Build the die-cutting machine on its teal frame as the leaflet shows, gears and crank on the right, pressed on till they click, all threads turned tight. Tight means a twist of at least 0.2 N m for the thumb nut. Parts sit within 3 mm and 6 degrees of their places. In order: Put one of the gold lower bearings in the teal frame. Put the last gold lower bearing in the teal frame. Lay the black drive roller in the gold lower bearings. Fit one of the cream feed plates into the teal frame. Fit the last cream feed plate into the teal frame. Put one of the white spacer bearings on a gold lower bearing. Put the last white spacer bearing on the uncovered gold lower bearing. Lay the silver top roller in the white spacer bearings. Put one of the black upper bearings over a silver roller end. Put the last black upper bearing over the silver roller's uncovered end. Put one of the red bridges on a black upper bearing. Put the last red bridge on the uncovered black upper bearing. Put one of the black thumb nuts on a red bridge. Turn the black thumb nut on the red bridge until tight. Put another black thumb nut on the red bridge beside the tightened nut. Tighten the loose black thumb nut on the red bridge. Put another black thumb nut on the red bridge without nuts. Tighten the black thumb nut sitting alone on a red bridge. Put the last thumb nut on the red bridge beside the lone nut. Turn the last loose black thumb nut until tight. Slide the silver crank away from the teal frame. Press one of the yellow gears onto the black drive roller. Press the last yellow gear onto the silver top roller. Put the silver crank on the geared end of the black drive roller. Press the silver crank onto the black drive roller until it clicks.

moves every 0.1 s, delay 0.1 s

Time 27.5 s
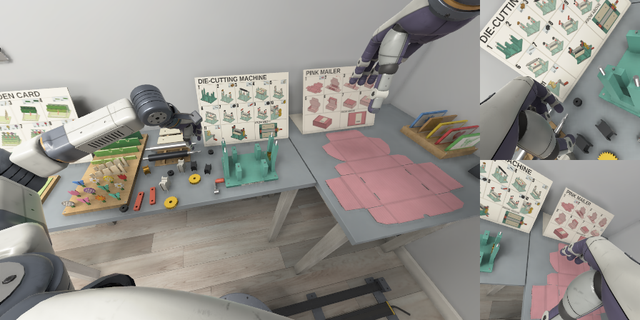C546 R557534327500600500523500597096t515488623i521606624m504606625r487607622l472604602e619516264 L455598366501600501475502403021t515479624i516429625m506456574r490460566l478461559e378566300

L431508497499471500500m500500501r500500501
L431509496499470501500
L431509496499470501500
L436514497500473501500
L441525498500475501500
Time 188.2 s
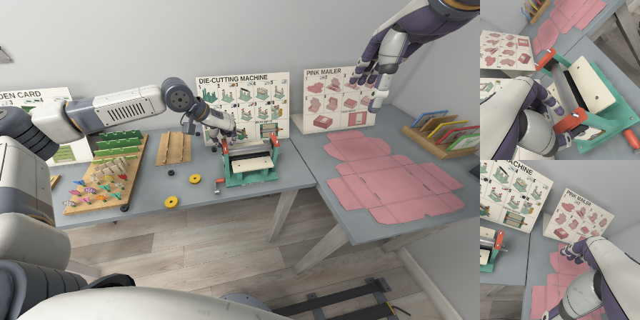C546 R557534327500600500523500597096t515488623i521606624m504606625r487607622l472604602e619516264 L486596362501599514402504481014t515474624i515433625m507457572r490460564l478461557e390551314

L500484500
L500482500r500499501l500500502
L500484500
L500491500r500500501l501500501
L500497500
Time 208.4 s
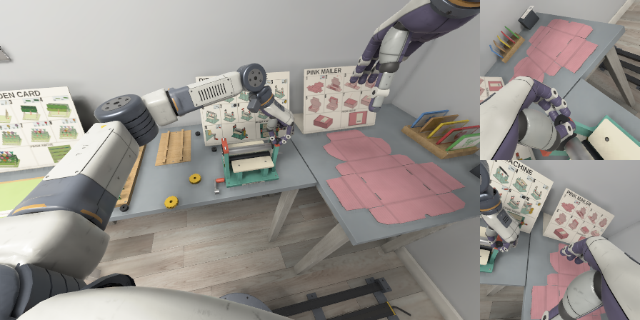C546 R557533327500600500523500597096t515488623i521606624m504606625r487607622l472604602e619515264 L532593363501600500401501514008t523463623i525442624m504438625r490457556l478459551e436554333

L501499499500507500500
L501500500500499500500
L501500500t487466481m502519490
hold
hold
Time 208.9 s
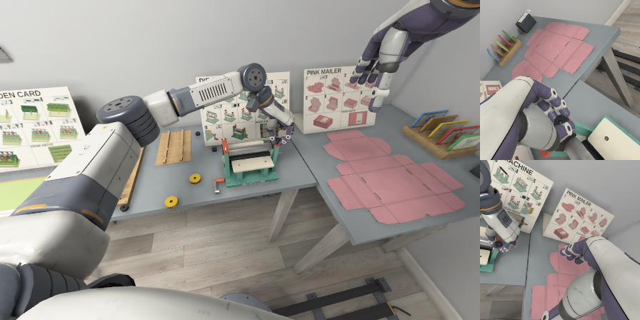C546 R557533327500600500523500597096t515488623i521606624m504606625r487607622l472604602e619515264 L532593363501600500401501516008t522463623i523442624m502439624r490457556l478459551e436555333

Lm503520489
L501500500
Lm501519490
L500500504i499507497m495515494
Lt504465481i499504498m495518492
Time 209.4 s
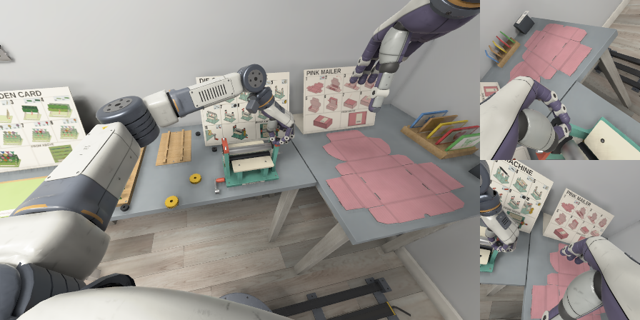C546 R557533327500600500523500597096t515488623i521606624m504606625r487607622l472604602e619516265 L532594362501600499401501517001t516461623i521454620m508437625r490457556l478459551e436555334

Lm497519491
Lt504468482
Lt501466481i499507497m498522490
Lt501466480
Lt500479490i500504498m501513495
L501501508t500498499i500499500m501502499
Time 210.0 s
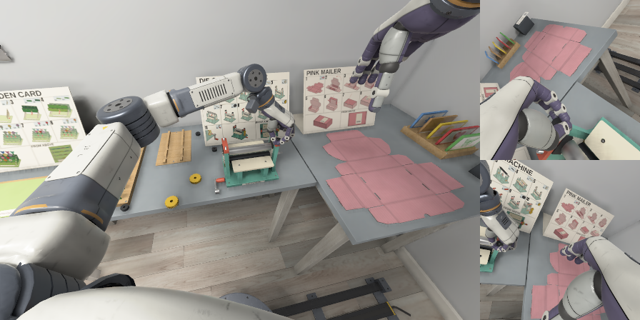C546 R557533327500600500523500597096t515488623i521606624m504606625r487607622l472604602e619516265 L532593362501600500402501518001t519460623i522451621m504437625r490457556l478459551e436556334

Lt499504500i500496501m500498500
Lt498505500i500494501m499496500
Lt497511500i501488502m499492500r500501501l500501501
Lt495521501i502474504m500485500r500501502l501502503
Lt496519501i502469504m501491500r500502506l501502505
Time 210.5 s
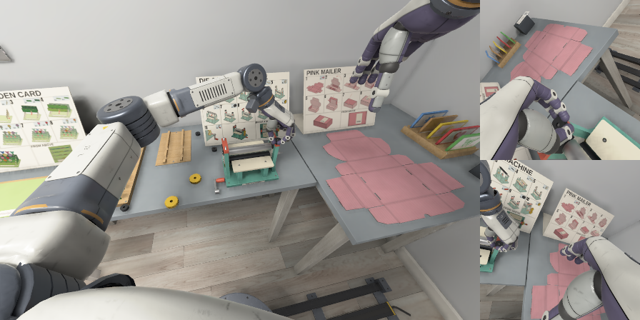C546 R557533327500600500523500597096t515488623i521606624m504606625r487607622l472604602e619516264 L532593363501600500402501517013t519468623i522447621m505432626r490457556l478459551e436555334

Lt497510501i500482502m501497500r500501504
Lt499501500i500497500r500501506
Li500504500r500501505l500500502
Lr500501503
L500499501t500499500i500502500r500500502l500500502
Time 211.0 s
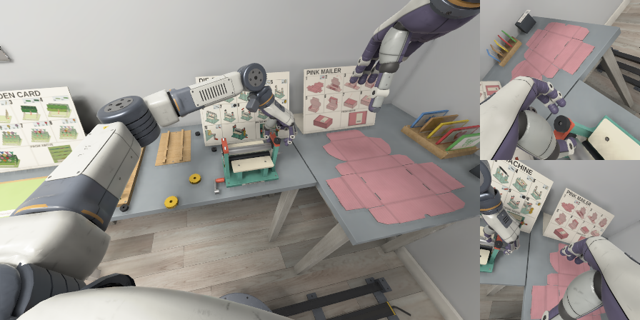C546 R557533327500600500523500597096t515488623i521606624m504606625r487607622l472604602e618515264 L532594363501600500401501516046t515483624i524422625m506424626r490460564l479461557e436555333

L499494501
L496483502l500500502
L486479507500499500500
L466487518
L448500528500498501500e470502495
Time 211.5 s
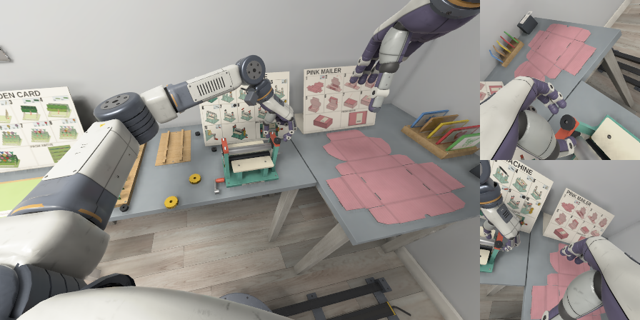C546 R557533327500600500523500597096t515488623i521606624m504606625r487607622l472604602e618515264 L529588365501600500401501516044t515483624i524424625m506424626r490460566l478461559e435553333

L438506534e466502493
L436509535500498500500e469502493
L437511534500498500500
L439516532500498501500
L444528530500498501500
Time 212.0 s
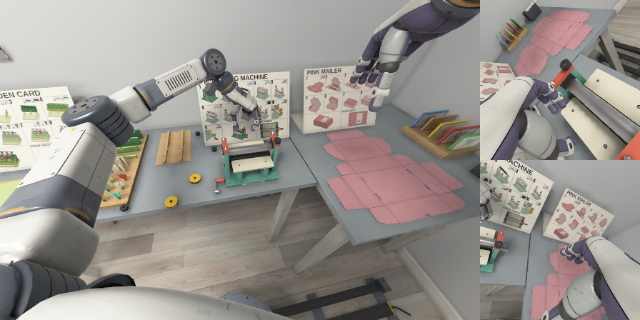C546 R557533327500600500523500597096t515488623i521606624m504606625r487607622l472604602e619515264 L501590381501600500401501513044t515483624i524424625m506424626r490460566l478461560e420554330

L449540528500498501500
L457550524
L464550519500499501500e499517498
L472544514
L480532511
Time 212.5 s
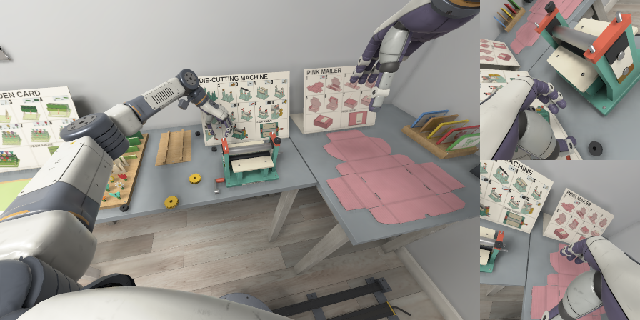C546 R557533327500600500523500597096t515488623i521606624m504606625r487607622l472604602e619515264 L476610394500600500401500510044t515483624i524424625m506424626r490460566l478461560e416563328

L487521507500499500500
L492513505
hold
hold
L500500500
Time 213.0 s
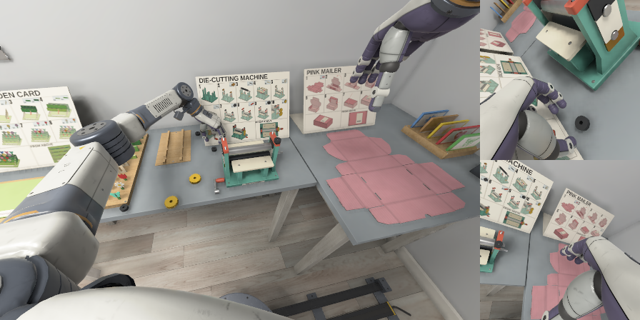C546 R557533327500600500523500597096t515488623i521606624m504606625r487607622l472604602e618515264 L469621397500600500400500509044t515483624i524424625m506424626r490460566l478461560e417567328

hold
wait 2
L500507496t500495500i500505500m501506499
L500515492
L499520492i500504500m500505500
L499519494t500497500i500504500m500504500
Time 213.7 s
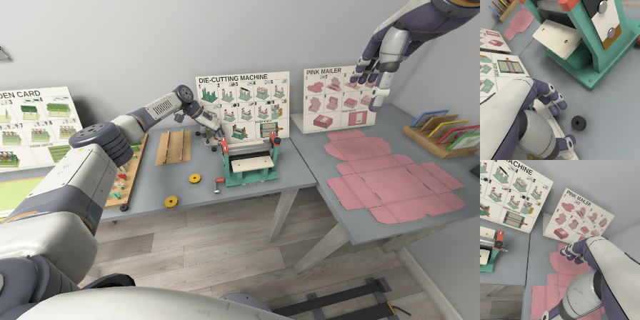C546 R557533327500600500523500597096t515488623i521606624m504606625r487607622l472604602e618515264 L469624396500600500400500509036t515479624i524427625m507429625r490460566l478461560e416569327

L499516497t500497500i500504500m500504500
L500512498t500496500i500504500m500505500
Lt500496500i500504500m500505500
L500502500t500496500i500504500m500505500
Lt499496500i500504500m500505500
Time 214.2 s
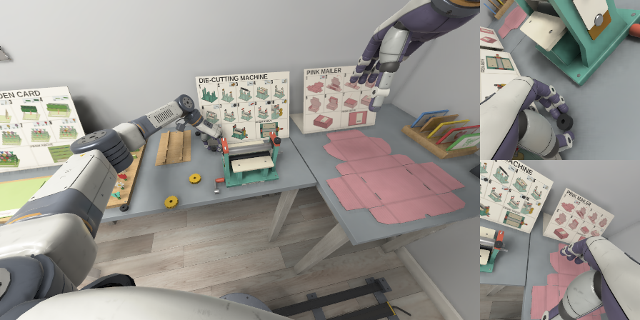C546 R557533327500600500523500597096t515488623i521606624m504606625r487607622l472604602e618515264 L469631394500600500400500509025t516474624i524433625m506436625r490460566l478461560e415572326

Lt499496500i500504500m500505500
Lt500501500i500505500m500499500
Lt500501500i500505500
Lt500496499i499500500m500503499
L500498500t501489498i499501499m500506499r500500498l501500499
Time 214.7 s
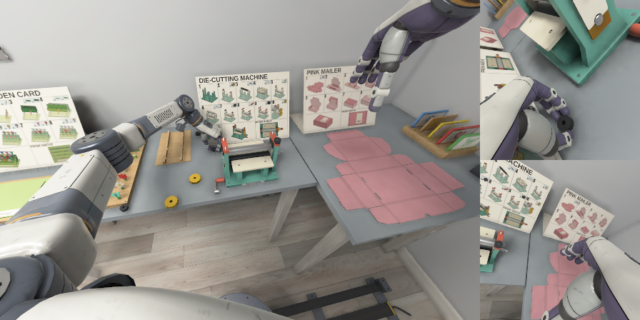C546 R557533327500600500523500597096t515488623i521606624m504606625r487607622l472604602e618515264 L469631394500600500400500509021t515474625i524439626m506438625r490460566l478461560e415572326

L500488500t501490498r500500497l501500497
L500474500t501491498i500503499r500500497e494486500
L500456500m499506498r500500497l501500497e492477501
L501444499t500491498i499504499m499506497r500500497
L503436499500499500500r500500497l501499498
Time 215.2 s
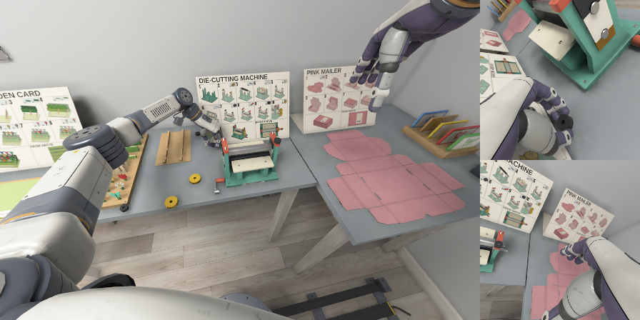C546 R557534327500600500523500597096t515488623i521606624m504606625r487607622l472604602e618515264 L469621394500600500400500509018t515471624i524438625m506439626r490460563l479461556e413568326

L509436498500496500500r500500497l500500498
L526449493500488500500l500500498e494478499
L545463487500479500500t500490498r500499497l500500498e494480499
L558480483500473500500i500505498l500499498
L564489482500471500500t501489497
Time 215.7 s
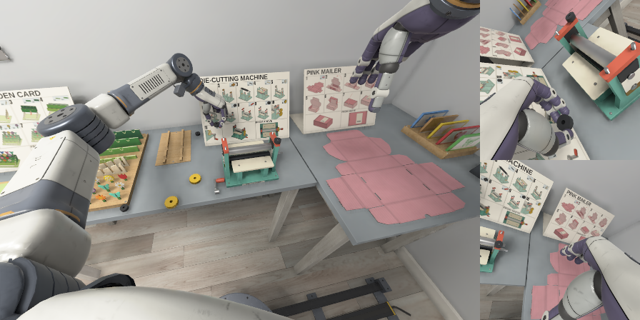C546 R557534327500600500523500597096t515488623i521606624m504606625r487607622l472604602e619515264 L479594391499600500400499493017t515471624i523438625m506440625r490460559l479460553e410556326

L566495481500470500500t501488497m500505498r499499499l500499499
L566496481500470499500t501489497l500499499e525483510
L564496482500470499500i498506498r500499499e533481511
L562496482500471499500e540481511
L551497485500476499500e539485509
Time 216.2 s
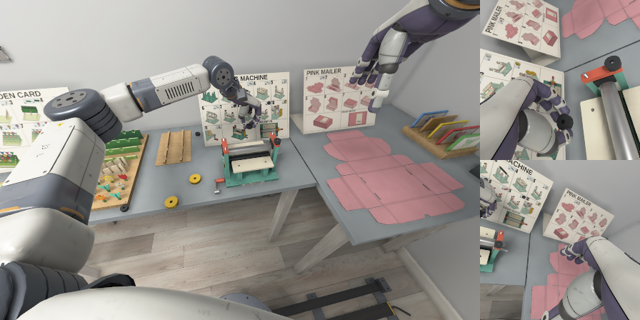C546 R557534327500600500523500597096t515488623i521606624m504606625r487607622l472604602e619516264 L511591382499600500416499445016t515470624i524438625m506440625r490458557l478459551e419549330

L539497489500482499500r499499499l500499500
L525498493500487499500
L516499496500492500500
L508499498500496500500
hold
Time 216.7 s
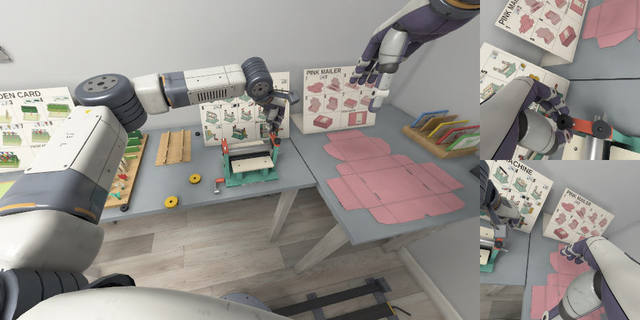C546 R557534327500600500523500597096t515488623i521606624m504606625r487607622l472604602e618516264 L529589377500600500436500423016t515470624i524438625m506440625r489457556l478458551e434544333

L500500500
hold
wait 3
L499501500501500500500
L499502501
L499504500
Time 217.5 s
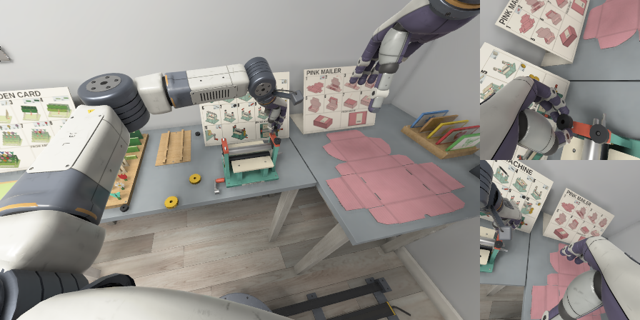C546 R557534327500600500523500597096t515488623i521606624m504606625r487607622l472604602e618516264 L530589377500600500437500422016t515470624i524438625m506441625r489457556l478458551e435543333

L500505500
L500505500
L500505500
L500500500
hold
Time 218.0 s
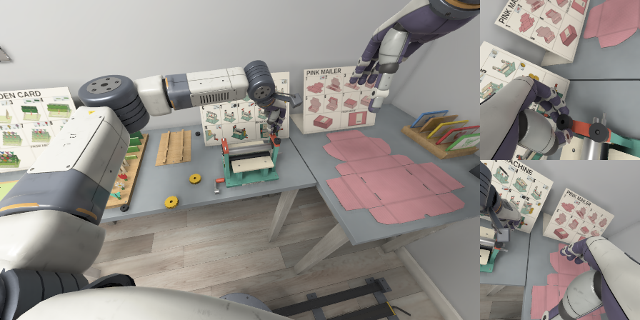C546 R557534327500600500523500597096t515488623i521606624m504606625r487607622l472604602e619516264 L530591377500600501437500422016t515470624i524438625m506441625r489457556l478458551e435544333

hold
hold
hold
hold
L500497500500500499500
L499494499
